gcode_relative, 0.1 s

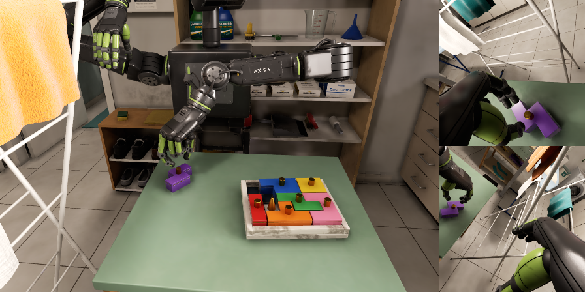R 269 -227 281, 0 0 -100, 100 1 0, 96, tips 15 -12 123, 21 106 124, 4 106 125, -13 107 122, -28 104 102. L 453 -36 77, -1 -1 -100, -65 76 0, 30, tips 15 -25 124, 24 -69 125, 6 -69 125, -10 -40 66, -22 -39 59. Base. Camera 1072 142 446, -88 -10 -47, -11 99 -2

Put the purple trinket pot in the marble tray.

T1 G91 G1 X0.1 Y0.4 Z0.0
T2 G91 G1 X-1.0 Y-2.0 Z-3.9 A0.0 B0.0 C0.0 S29.7
